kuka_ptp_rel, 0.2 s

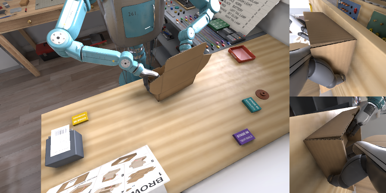R joints 77 42 -93 104 48 -30 -27, 548 -85 774, 60 -1 -80, -4 100 -4, 30, tips 15 26 124, 22 74 125, 4 69 125. L joints 48 46 -70 117 9 -47 -14, 521 135 763, 71 22 -66, -21 97 10, 6, tips 16 -38 123, 21 -58 124, 4 -59 125. Torso joints 225. Base. Camera 927 -276 1369, -51 18 -84, 39 92 -4

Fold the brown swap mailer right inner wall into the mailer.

R: PTP_REL {A1 -0.06, A2 0.83, A3 -0.64, A4 -1.20, A5 3.12, A6 3.95, A7 -1.92}
R: GRIP(27.0)
R: SET_thumb({thumb_x 0.1, thumb_y 3.1, thumb_z 0.0})
R: SET_index({index_x -1.2, index_y -0.1, index_z 0.0})
L: GRIP(0.0)
